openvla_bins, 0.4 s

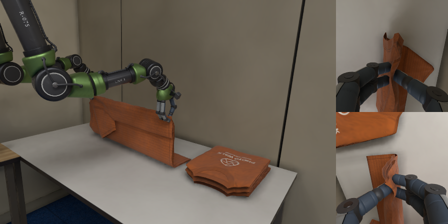R 0 26 1033, 8 93 36, -68 31 -66, 0, tips 0 -6 142, 12 9 144, -12 8 144. L -454 -91 1443, 8 93 36, 68 -32 66, 0, tips 0 8 143, 12 -9 144, -12 -9 144. Base. Camera 510, 4 -97 -24

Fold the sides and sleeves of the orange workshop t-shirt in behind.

141 114 138 130 128 126 0 128 128 128 128 128 128 128 128 128 140 113 138 131 129 126 0 128 128 128 128 128 128 128 128 128 128 128 128
